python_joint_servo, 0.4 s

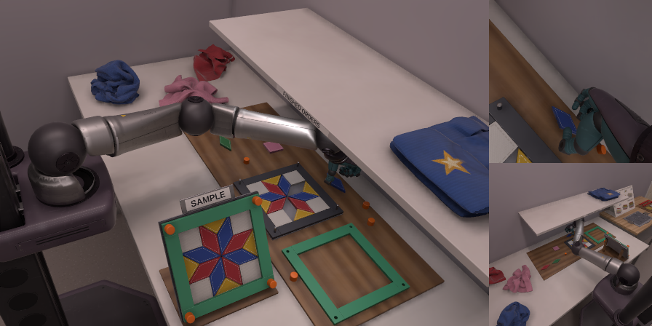R joints -12 97 -98 54 132 73 -62, 769 -118 28, 0 0 -100, 96 27 0, 24, tips 17 20 106, 17 74 108, 6 44 74, -10 40 66, -21 39 59. Torso joints 646. Base. Camera 52 -810 851, 39 67 -64, 89 -45 7
arm.servo_j([-0.201, 1.689, -1.718, 0.942, 2.312, 1.279, -1.076])
arm.gripper.move(0.024)
arm.move_thumb(0.017, 0.020, 0.106)
arm.move_index(0.017, 0.074, 0.108)
arm.move_middle(0.006, 0.044, 0.074)
arm.move_ring(-0.010, 0.040, 0.066)
arm.move_little(-0.021, 0.039, 0.059)
torso.move(0.646)
base.move(0.000, 0.000, 0.000)

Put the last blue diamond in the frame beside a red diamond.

arm.servo_j([-0.140, 1.671, -1.704, 0.856, 2.321, 1.337, -1.181])
arm.move_little(-0.021, 0.039, 0.060)
